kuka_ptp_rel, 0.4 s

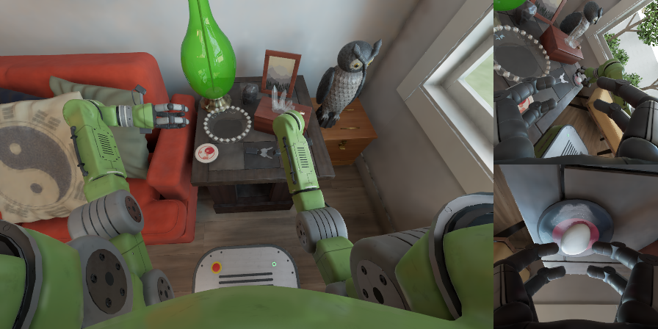R joints -6 -16 68 52 20 -129 41, 503 -259 531, 4 -43 -90, 100 9 -1, 42, tips 18 -29 131, 18 29 132, -18 23 129, -18 -23 129. L joints 26 -8 97 11 118 -129 105, 551 167 750, 25 -91 -34, -50 -42 75, 54, tips 18 35 135, 18 -35 135, -18 -35 135, -18 35 135. Torso joints 374. Camera 100 -3 1205, 51 -3 -86, -5 -100 0

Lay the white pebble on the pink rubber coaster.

R: PTP_REL {A1 3.30, A2 -6.33, A3 10.12, A4 3.60, A5 5.72, A6 -9.35, A7 0.11}
R: GRIP(58.7)
R: SET_thumb({thumb_x 0.0, thumb_y -3.8, thumb_z 6.0})
R: SET_index({index_x 0.0, index_y 3.6, index_z 4.7})
R: SET_middle({middle_x 0.0, middle_y 5.1, middle_z 7.0})
R: SET_ring({ring_x 0.0, ring_y -6.1, ring_z 7.0})
L: PTP_REL {A1 0.00, A2 -0.05, A3 0.06, A4 0.02, A5 0.00, A6 0.00, A7 0.01}
L: GRIP(53.8)
